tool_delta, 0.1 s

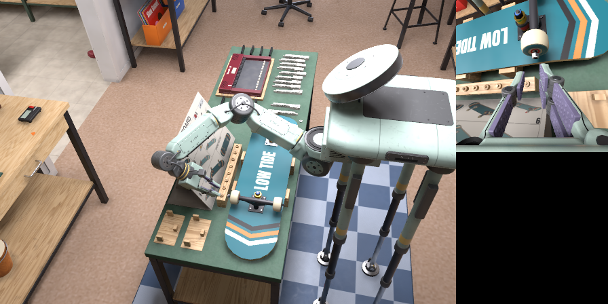R -134 1206 957, 65 76 6, -27 29 -92, 23. Base. Camera 1346, -5 72 69, 100 7 0

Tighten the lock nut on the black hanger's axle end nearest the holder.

R495488485493486500515 B500500500
